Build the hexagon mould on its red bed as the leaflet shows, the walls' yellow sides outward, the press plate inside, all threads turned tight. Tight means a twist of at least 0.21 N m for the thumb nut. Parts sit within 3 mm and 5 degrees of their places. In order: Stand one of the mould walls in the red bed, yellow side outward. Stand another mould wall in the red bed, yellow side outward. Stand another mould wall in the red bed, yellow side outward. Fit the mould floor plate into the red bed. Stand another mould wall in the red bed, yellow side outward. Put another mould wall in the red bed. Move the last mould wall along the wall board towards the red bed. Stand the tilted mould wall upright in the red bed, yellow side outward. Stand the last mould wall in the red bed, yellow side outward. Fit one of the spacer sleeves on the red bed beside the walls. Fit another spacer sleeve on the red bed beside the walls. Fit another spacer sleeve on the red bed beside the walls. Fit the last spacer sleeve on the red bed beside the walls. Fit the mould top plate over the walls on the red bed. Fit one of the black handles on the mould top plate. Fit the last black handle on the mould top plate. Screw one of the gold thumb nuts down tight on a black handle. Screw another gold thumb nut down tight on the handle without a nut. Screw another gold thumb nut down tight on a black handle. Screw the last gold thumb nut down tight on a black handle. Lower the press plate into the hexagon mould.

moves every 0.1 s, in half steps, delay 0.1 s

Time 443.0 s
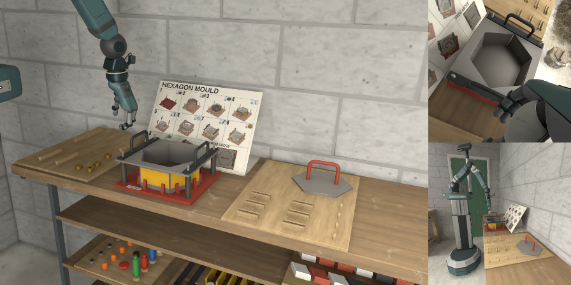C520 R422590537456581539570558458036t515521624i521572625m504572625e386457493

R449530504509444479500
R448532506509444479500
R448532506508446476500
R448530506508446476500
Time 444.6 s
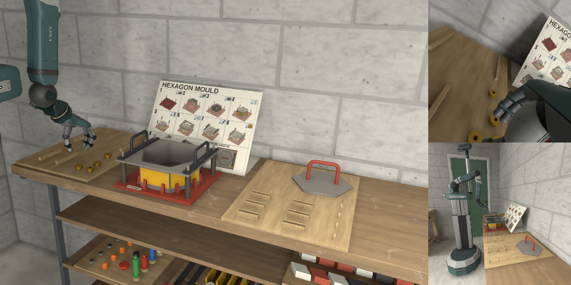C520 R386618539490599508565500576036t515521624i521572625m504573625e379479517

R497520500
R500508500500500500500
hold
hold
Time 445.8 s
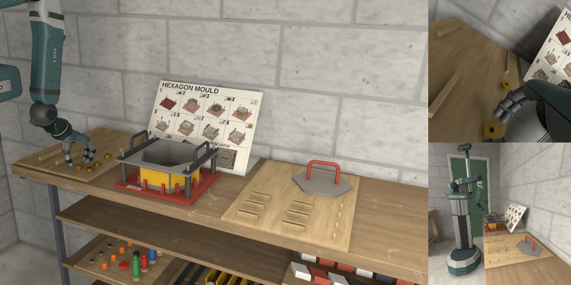C520 R385630540490599508564500577036t515521624i521572625m504573625e380491521

R500512500
hold
R500500500
hold
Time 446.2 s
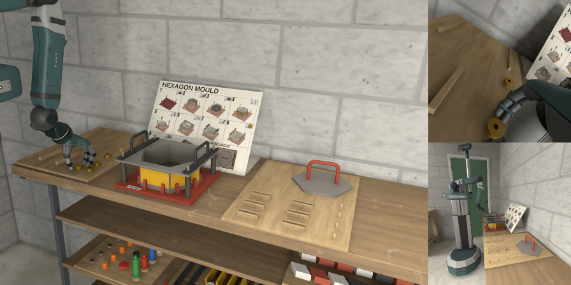C520 R385632540490599508564500577036t515521624i521572625m504572625e380493521

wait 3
R499498502
hold
hold
R498500499
hold
Rt500504500i500497500m500496500
hold
Rt500504500i500497500m500496500
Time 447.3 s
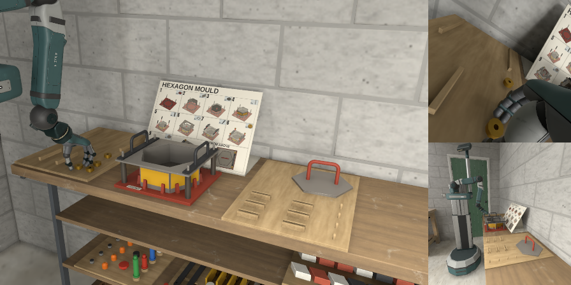C520 R385632540490599508564500577033t515523624i521571625m504571625e380493521

Rt500503500i500497500m500496500
R500500500t500503500i500497500m500496500
Rt500503500i500497500m500496500
Rt500503500i500497500m500496500
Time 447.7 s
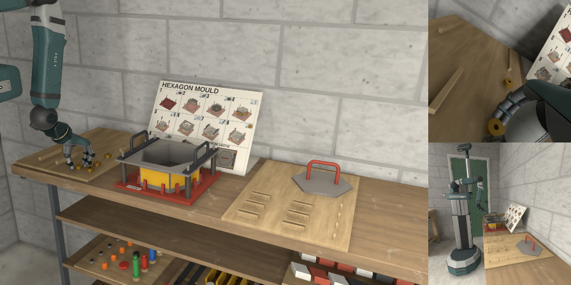C520 R385632540490599508564500577025t516527624i521567625m504566625e380493521

R500500500500500500500t500499500i500497500m500501500
Ri500497500m500501500
Rt500502500i500501500m500499500
Rt500508498i500499499m500497499
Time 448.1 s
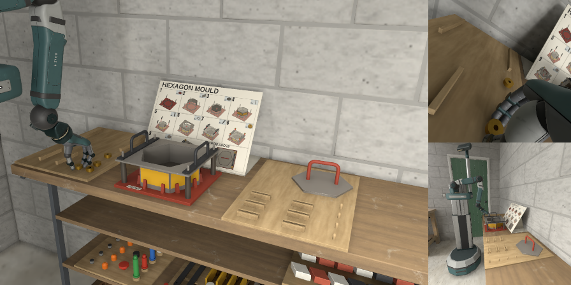C520 R385632541490599508564500577024t515526624i521565625m504566625e380493521

Rt500506499
R500492500t500504499
R500478500t500504499i500497500m500497499
R498462499t500505499
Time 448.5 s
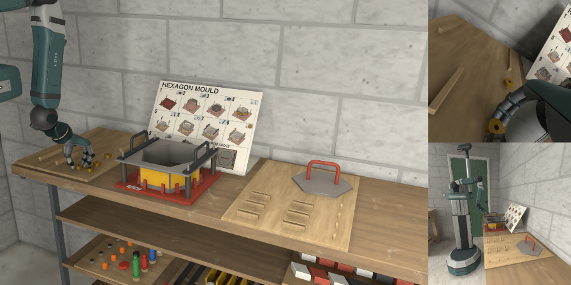C520 R385631541490599508564500577022t516528624i521565624m504565625e380491521

R498448499t500506499
R500430500i500497499
R500412500m500496499
R501398498
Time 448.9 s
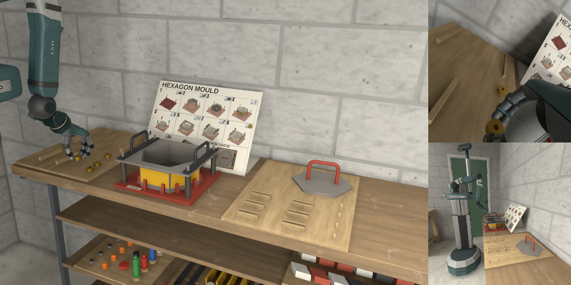C520 R385619541490599508564500577021t516529624i521565625m504565625e377477516

R504394498t500507498i500496499
R516400492498504499500t500509498m500496499
R531416486498508499500i500495499
R551436476498512499500t500509498m500495499
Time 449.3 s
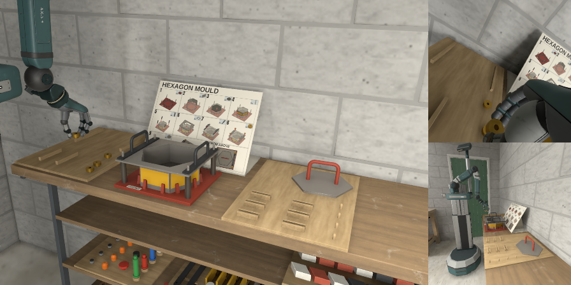C520 R387598539491599508565500576020t516529624i521564625m504564625e373457504

R570458468497516498500t500507498i500496499
R586476460497520498500t499506499i500497500
R594490456498522496500m501496498
R598498454498524496500t499507498i499497499
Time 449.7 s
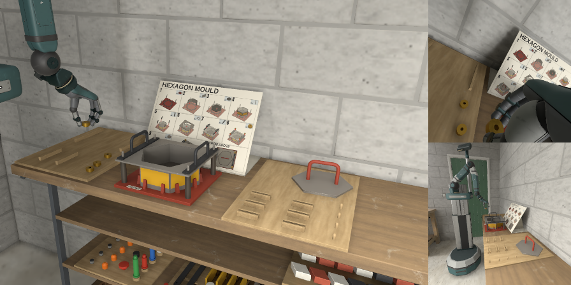C520 R401591533493599508574500567020t516529624i521564625m504564626e378452494

R599500452497524498500t500509498i499496499
R600500450497524498500t500510497i499496498m500495498
R601500449500524497500
R601500449500524497500
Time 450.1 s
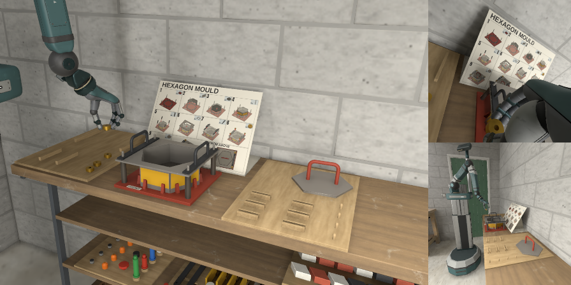C520 R421591524495600508584500554020t515529624i521564625m504564625e386453487

R603500447498522499500
R604500448498522499500
R603500447500524500500
R603500447500524500500
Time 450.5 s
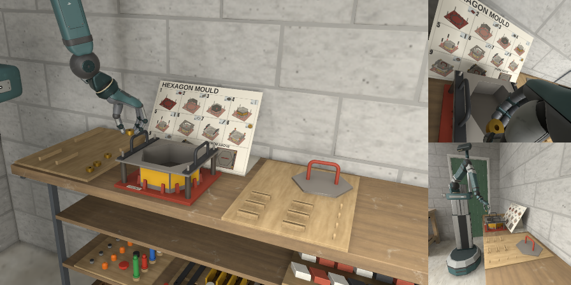C520 R441591514497600508592500540020t515529624i521564624m504564625e394456480

R603498447501522498500
R603498447503522500500
R603500447503522500500
R599502449503520500500
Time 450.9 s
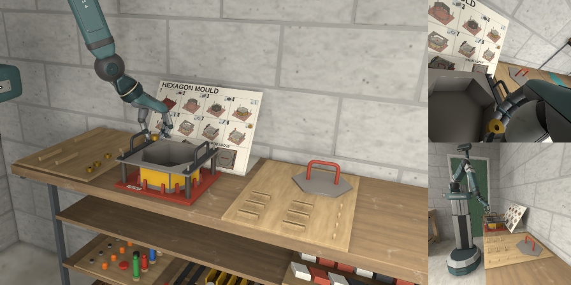C520 R462591505498599510597500524020t515529624i521564624m504564625e401460473

R589504452503520500500
R572510462503516500500
R549522472503510500500
R530534483501506498500
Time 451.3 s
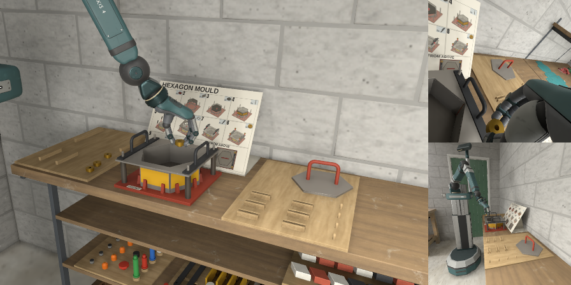C520 R479592497498599512599500513020t515529624i521564624m504564625e408467469

R516542489500504500500
R508542493t500506499i500498500
R502536497
R501524498
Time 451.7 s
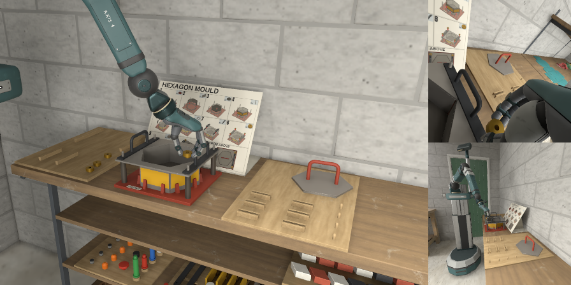C520 R482601495498599513599501510020t515529624i521564625m504564625e412473470

R500512500m501496498
hold
hold
hold
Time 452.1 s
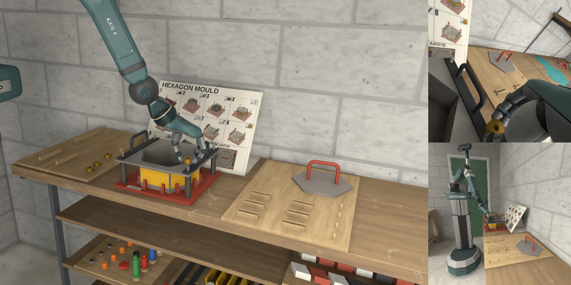C520 R482603495498599513599500510021t516529624i521564625m504564625e412475470

R500502500
R501504498
R501506498
R501504498
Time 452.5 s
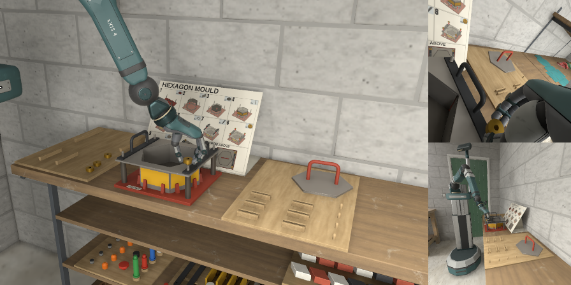C520 R482604495498599512599500510021t516529624i521564625m504564625e413475470

R500504500
R500506500
R500508500
R500510500
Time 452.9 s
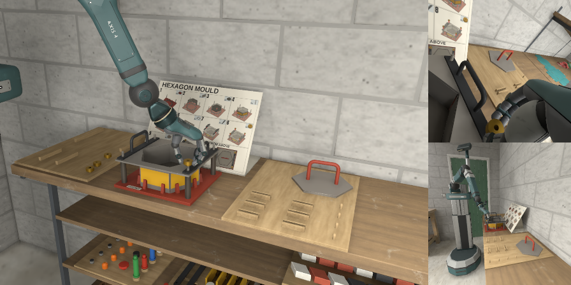C520 R482605495498599512599500510021t516529624i521564625m504564625e413477470

R500510500
R498512499
R500508500
R500506500
